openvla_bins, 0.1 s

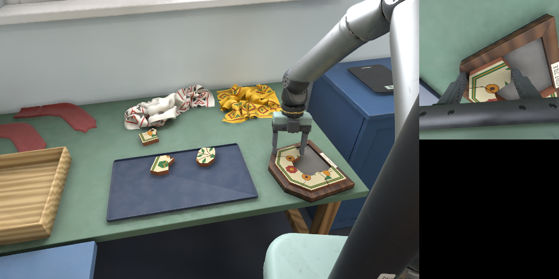R 250 33 915, 1 91 41, 100 3 -9, 75. Base. Camera 650, -3 -77 -63

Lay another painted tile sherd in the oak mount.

128 121 122 128 128 128 197 128 128 128
